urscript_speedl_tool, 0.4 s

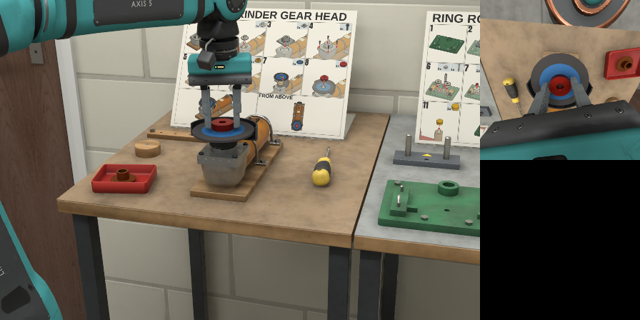R -44 393 1153, 0 100 0, -100 0 0, 41. Camera 532, -1 38 93, 100 3 0

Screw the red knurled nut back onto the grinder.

speedl(in_tool([0.000, 0.001, 0.001, -0.01, -0.01, 2.09]), a=5)
rq_move(183)
